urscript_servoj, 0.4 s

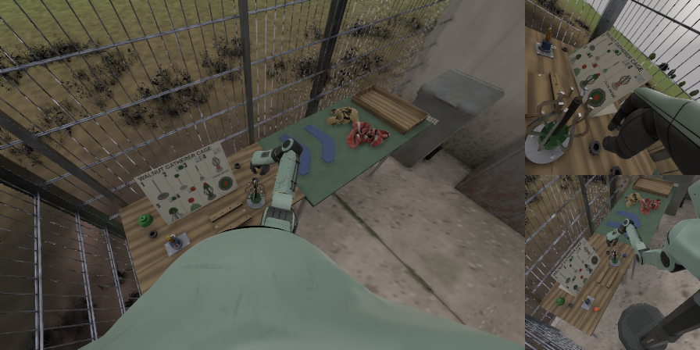R joints 19 30 64 43 -89 -86, 669 -47 158, 7 10 -99, 38 92 12, 4, tips 19 39 149, 21 73 150, 8 53 89, -14 48 80. Torso joints 831. Base. Camera 100 -7 979, 55 -6 -83, -10 -99 0
servoj([0.3342, 0.5176, 1.1084, 0.7583, -1.5485, -1.5087])
rq_move(245)
set_thumb([0.019, 0.039, 0.149])
set_index([0.021, 0.073, 0.150])
set_middle([0.008, 0.053, 0.089])
set_ring([-0.014, 0.048, 0.080])
set_torso([0.831])
set_base([0.000, 0.000, 0.0000])

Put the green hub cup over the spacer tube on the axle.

servoj([0.2962, 0.4520, 1.2397, 0.7621, -1.5347, -1.5382])
rq_move(221)
set_thumb([0.019, 0.031, 0.149])
set_index([0.020, 0.081, 0.150])
set_middle([0.007, 0.053, 0.089])
set_base([0.000, 0.000, -0.0002])
